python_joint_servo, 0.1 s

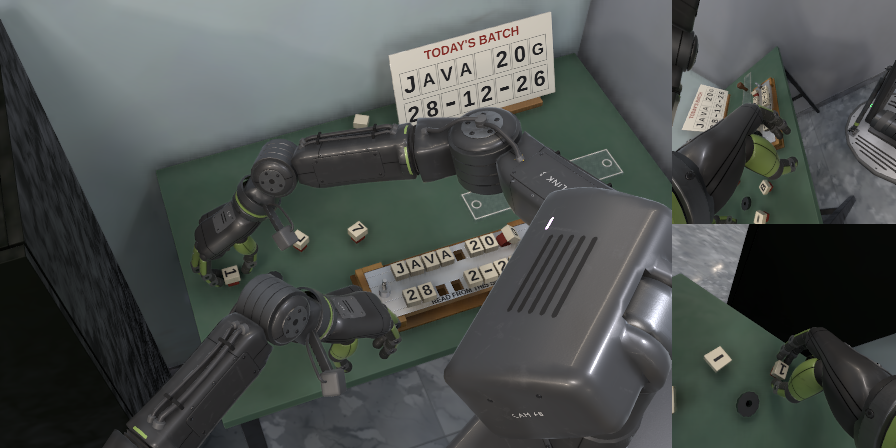R joints 75 20 -93 56 102 -43 -33, 609 -58 33, -1 -1 -100, 50 87 -2, 30, tips 15 24 124, 24 69 125, 7 69 125, -10 40 66, -21 39 59. L joints 72 24 -83 111 89 -62 -25, 325 -55 126, 1 0 -100, 30 95 0, 38, tips 15 -21 125, 24 -73 126, 6 -73 126, -10 -40 66, -21 -40 59. Torso joints 433. Base. Camera -29 304 1130, 43 -40 -81, -73 -68 -5
right.servo_j([1.301, 0.352, -1.621, 0.984, 1.773, -0.748, -0.572])
right.gripper.move(0.030)
right.move_thumb(0.015, 0.024, 0.124)
right.move_index(0.024, 0.069, 0.125)
right.move_middle(0.007, 0.069, 0.125)
right.move_ring(-0.010, 0.040, 0.066)
right.move_little(-0.021, 0.039, 0.059)
left.servo_j([1.251, 0.417, -1.443, 1.941, 1.545, -1.075, -0.437])
left.gripper.move(0.038)
left.move_thumb(0.015, -0.021, 0.125)
left.move_index(0.024, -0.073, 0.126)
left.move_middle(0.006, -0.073, 0.126)
left.move_ring(-0.010, -0.040, 0.066)
left.move_little(-0.021, -0.040, 0.059)
torso.move(0.433)
base.move(0.000, 0.000, 0.000)

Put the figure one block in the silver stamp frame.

right.servo_j([1.297, 0.348, -1.620, 0.979, 1.771, -0.746, -0.575])
right.gripper.move(0.024)
right.move_thumb(0.015, 0.027, 0.124)
right.move_index(0.024, 0.065, 0.125)
right.move_middle(0.007, 0.065, 0.125)
left.move_thumb(0.015, -0.020, 0.125)
left.move_index(0.023, -0.074, 0.126)
left.move_middle(0.006, -0.074, 0.126)
left.move_little(-0.022, -0.040, 0.058)
